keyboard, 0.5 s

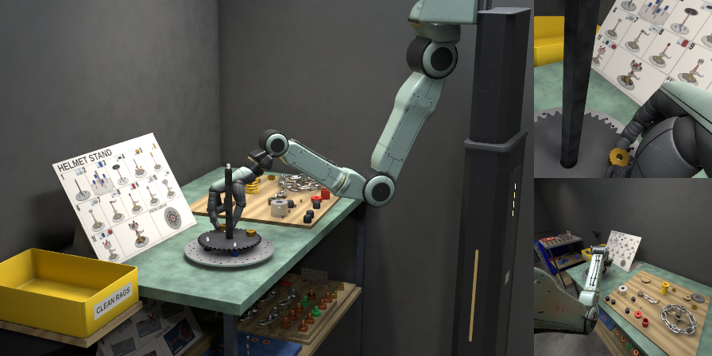R -118 698 2008, -5 94 -34, -100 -3 5, 9, tips 20 37 148, 22 75 149, 8 54 75, -13 52 67. Camera 763, 0 27 96, 100 0 0

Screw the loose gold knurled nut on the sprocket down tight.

> d1 e38 x9 thumb 0 -4 2 index -1 3 2
